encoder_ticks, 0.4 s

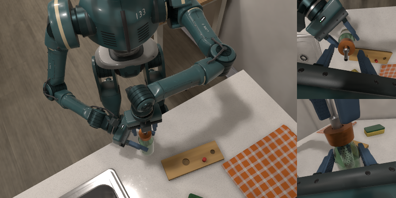R joints 11 23 -31 113 -122 33 -29, 471 0 96, 56 81 -18, 82 -57 0, 57. L joints 92 11 -82 84 -89 98 -105, 464 -8 182, -1 -1 -100, -4 100 -1, 58. Torso joints 467. Base. Camera 867 -47 1041, -52 8 -85, 22 98 -4
2176,2314,1693,3337,656,2428,1717,57,3092,2176,1118,2999,1038,3168,849,58,467,0,0,2048

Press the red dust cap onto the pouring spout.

2177,2312,1693,3336,651,2430,1719,47,3156,2217,1130,2980,1127,3176,1299,58,468,0,0,2048
